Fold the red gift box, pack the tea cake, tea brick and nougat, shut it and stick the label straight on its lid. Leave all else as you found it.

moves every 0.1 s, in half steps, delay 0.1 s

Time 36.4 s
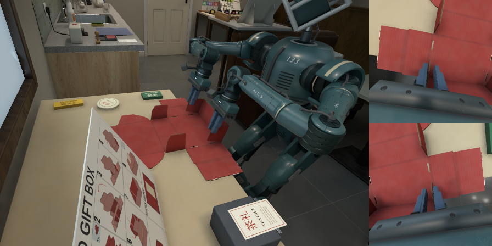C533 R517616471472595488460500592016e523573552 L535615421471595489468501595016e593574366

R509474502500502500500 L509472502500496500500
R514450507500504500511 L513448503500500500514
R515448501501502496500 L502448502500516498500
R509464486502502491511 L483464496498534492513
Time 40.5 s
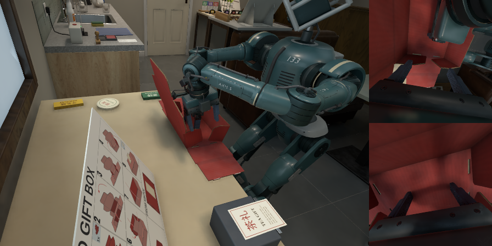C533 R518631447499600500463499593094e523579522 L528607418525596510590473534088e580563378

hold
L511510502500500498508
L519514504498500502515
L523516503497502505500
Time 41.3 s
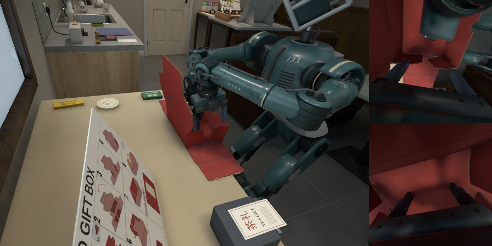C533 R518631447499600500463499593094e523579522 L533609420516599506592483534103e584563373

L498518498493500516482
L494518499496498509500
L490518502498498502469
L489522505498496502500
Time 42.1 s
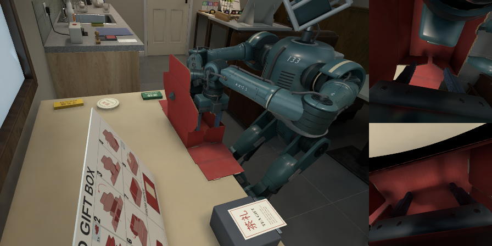C533 R518631447499600500463499593094e523579522 L530612421499600500593501538069e586564371

hold
R498522500500502498484
R499490504
R500454508500500498469
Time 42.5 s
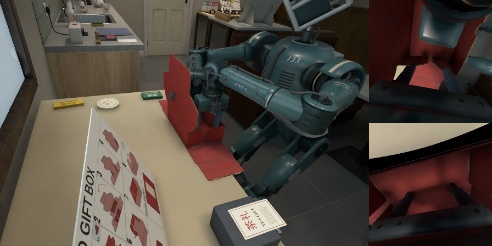C533 R518631447500600501463499593086e523579522 L530612421499600500593501538069e586564371

R498420511
R499410513498498498475
R498420519
R496434528495500497478
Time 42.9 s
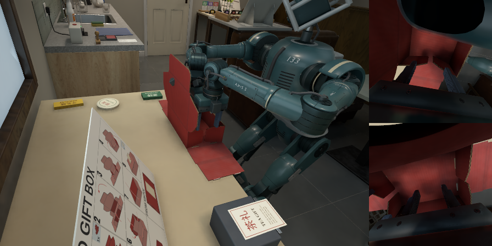C533 R518615450500600499463501593050e522573524 L530612421499600500593501538069e586564371

R492446545491500496500
R485456563487498495481
R480472584480500492500
R479488599475502489487e517518633
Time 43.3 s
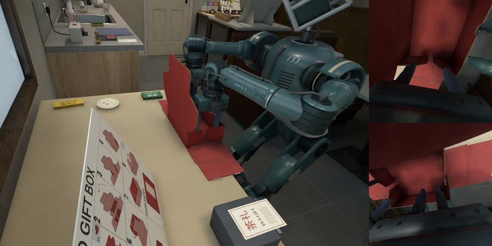C533 R516603464504599489463512592019e521571542 L530612421499600500593501538069e586564371

R479502609469504488500e535524648
R483508608464506487497
R487514609458510487500
R491520607454514486494
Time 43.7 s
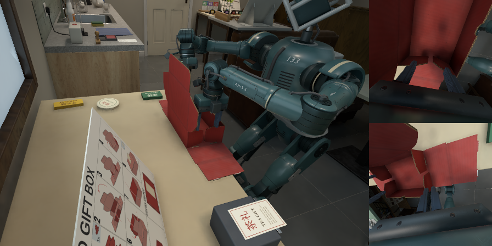C533 R512604487512592462469540587006e532577575 L530612421499600500593501537069e586564371

R492528602448516485500
R494532592448516485500
R495522559467510491500
Re527506519
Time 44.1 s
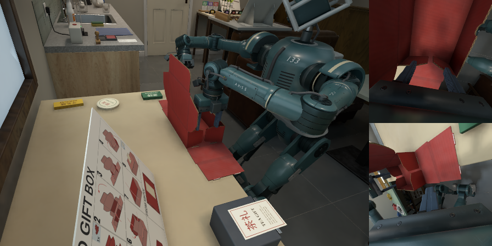C533 R512610506515572433483569570000e554576598 L530612421499600500593501538069e586564371

R498502498500500500500e502524498
Re501534496
Re501536494
Re500538492
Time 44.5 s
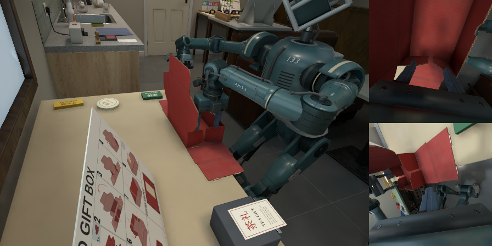C533 R512609506514572432483569570000e555580598 L530612421499600500593501538069e586564371

Re499544488
Re498548484
Re498550480
Re499554478
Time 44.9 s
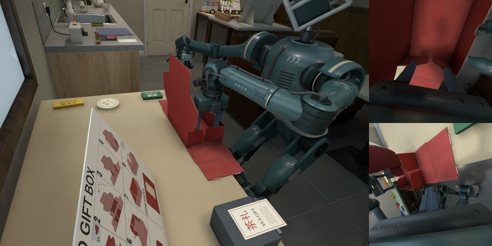C533 R511609506514572432483569570000e554592594 L530612421499600500593501537069e586564371

R500502498e498558472
Re498560466
R500504498e497562460
R498506502496500499500e504558462
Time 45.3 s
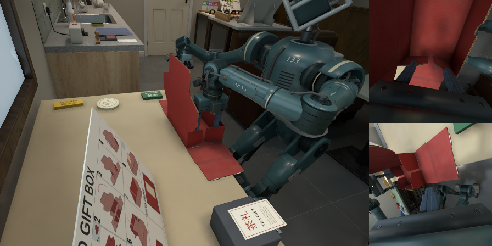C533 R512609506514572432483569570000e554604587 L530612421499600500593501537069e586564371

R498522521478504495500e542548497
R497536542457510493500
R496548548445514492500 L500520498500500498500
R498556546439516493500
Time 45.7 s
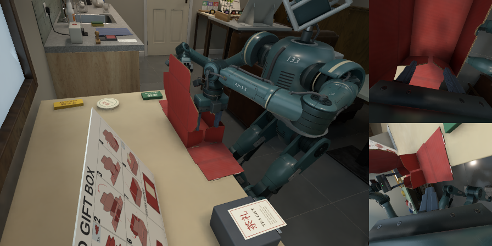C533 R511614512513555418489583554000e563613587 L530612421499600500593501537069e586564371

R497564542437516493500
R498570537435518494500
R494576520438518495500
R490586500440516497500
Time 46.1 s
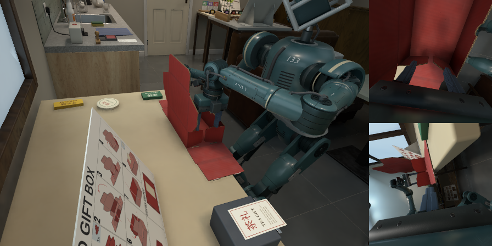C533 R511628521502511401498599511000e583629580 L530612421498600500593502537069e586564371

R490570490456512497500
R496534491
R499506496498502500500
hold
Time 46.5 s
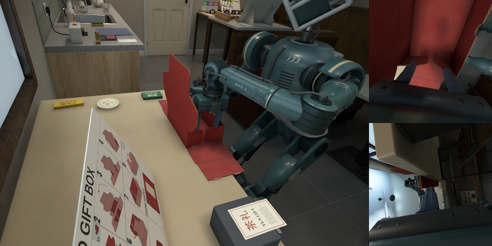C533 R510639519495486401499599486000e586637567 L530612421498600500593502537068e586564371

hold
R498502498
R498502492
R496498472
R495496452
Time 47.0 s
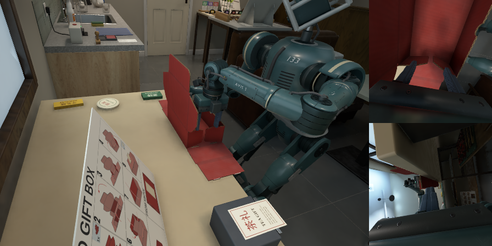C533 R510639519495486401499599486000e587637567 L530612421498600500593502537068e586564371

R494494444
R495486448504500499500
R499456467514498499500
R503424485524496499510
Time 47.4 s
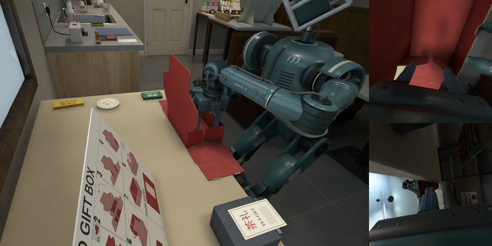C533 R509636507495488401499599488000e586638564 L530612421498600500593502537068e586564371

R507412484533490499507
R508414474533484499519
R513426464531476501500
R516442460529472502526
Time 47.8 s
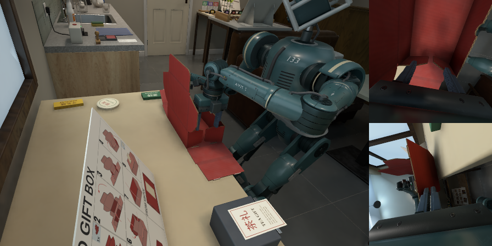C533 R511620504502508400499600508009e581633573 L530612421498600500593502537068e586564371

R517454457525474503500
R520464451523476503524
R521472440524476505500
R526480431526478507516
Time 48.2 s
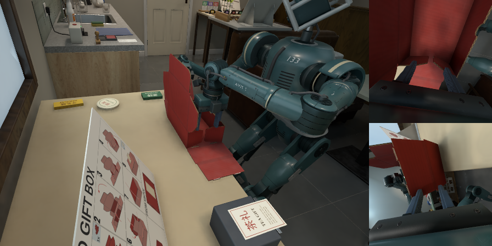C533 R515609495520528406494596528043e565625575 L530612421498600500593502537069e586564371

R529494420530482508500
R530508415535484509503
R526520423541488511500
R520524440548494512500
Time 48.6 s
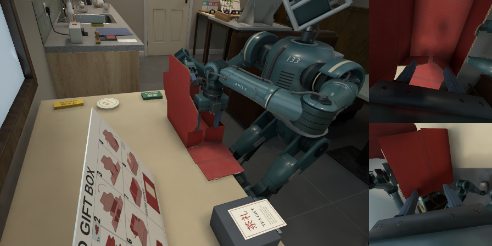C533 R521607478531550419483587547062e550618568 L530612421498600500593502537069e586564371

R510520463552496511500e440462444
R504514481555496508500e440452444
R501514487557496508500e437428455
R500516492557496508495e438412461
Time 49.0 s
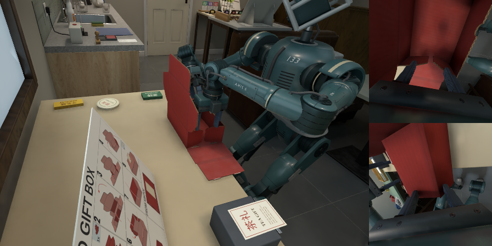C533 R524611470529579445474561574062e537610556 L530612421498600500593502537069e586564371

R501516496557494506500e447410454
R501516496558492503494e455408444
R501514496556488504500e463408436
R502512498550488505500e474418438
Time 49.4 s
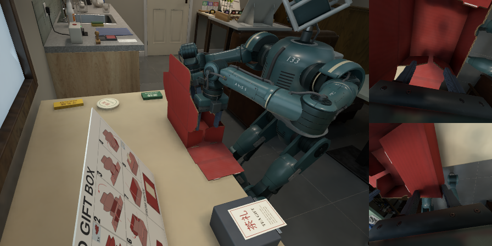C533 R525614469525596485467523592055e525590546 L530612421498600500593502537069e586564371

R502508498530494504500e487452462
hold
hold
R500506498500500498497
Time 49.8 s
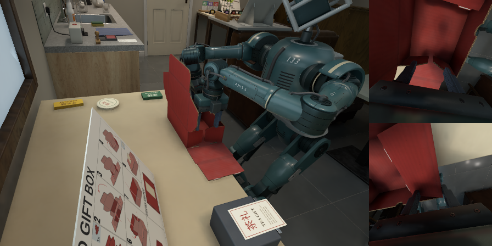C533 R525615470522597509463500593054e521579537 L530612421498600500593502537068e586564371

R498518498501500496500e500498500
R494530501502500491494e499490504
R495538503502500491500e499490504
R495540503502500491490e500494508
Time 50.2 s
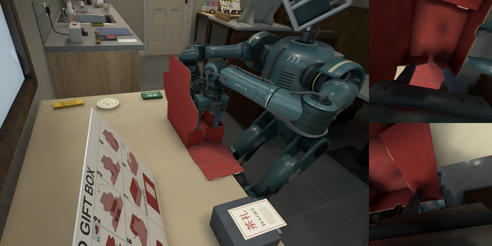C533 R524618470526596511462499593047e521577538 L530612421498600500593502537068e586564371

R493536508502500489500e499496506
R495536505500500490490e501506506
R495530505502502491490e502512502
R498526500502502491494e502510498
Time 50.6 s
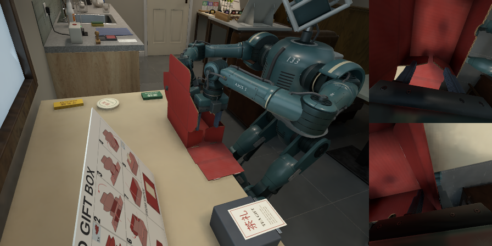C533 R523624472531594513462499592031e521576538 L530612421498600500593502537068e586564371

R500518498
R500514498500500498490
R498512500500500500490
R498512502500500500490
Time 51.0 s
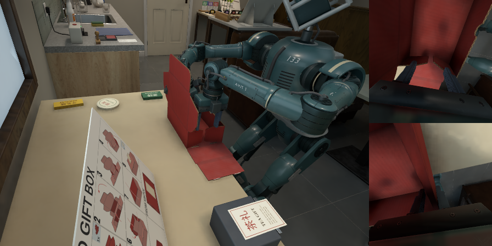C533 R523625473535593514462500593026e521577538 L530612421498600500593502537068e586564371

R497512507500500500490
R495512507502500500490
R497512507502500502490
R497512505504502501490
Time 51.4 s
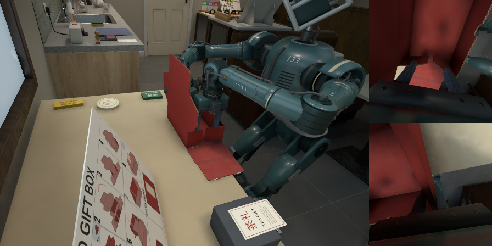C533 R523625473535593513462502592022e521577540 L530612421498600500593502537069e586564371

R497514505504502501490
hold
hold
hold
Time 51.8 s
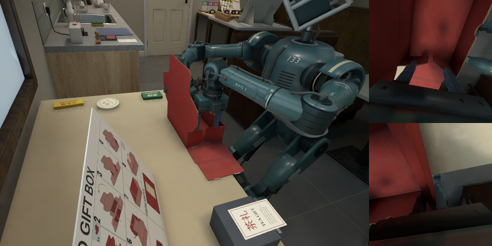C533 R523625473535593512462502592020e521577540 L530612421498600500593502537069e586564371

R497510505
R497504505
R497500505
R498498502e498484498
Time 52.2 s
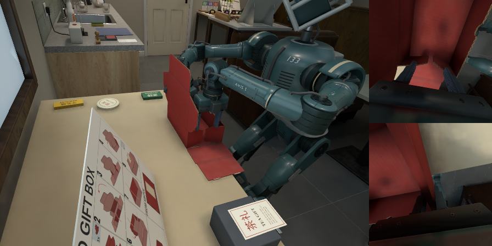C533 R522625474535593513462502593018e521577540 L530612421498600500593502537069e586564371

R498498502504500499491
R498498500502500500491
R498500500502500500492
R500500498502502500493
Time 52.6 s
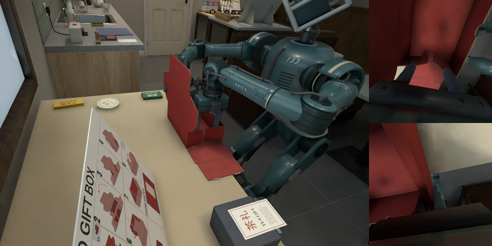C533 R522625474535593514462501592012e521575540 L530612421498600500593502537069e586564371

R500502498502502500494
R499500496500500500495
R499500496500500500495
R499500496500500500495
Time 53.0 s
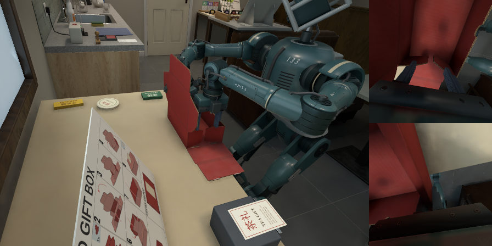C533 R522625475535593514462500593009e521575540 L530612421498600500593502537069e586564371

hold
R499502494498500498507
R499516494
R499532494
